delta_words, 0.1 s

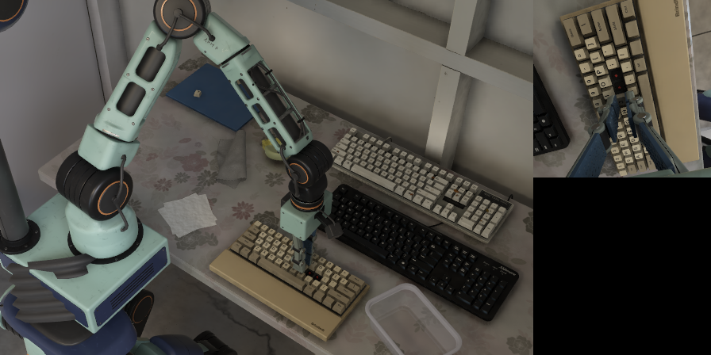R 80 1282 1031, 0 100 0, -60 0 -80, 13. Base. Camera 1332, 0 71 70, 100 0 0

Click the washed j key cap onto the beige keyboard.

R down 2 open 15 B500500500
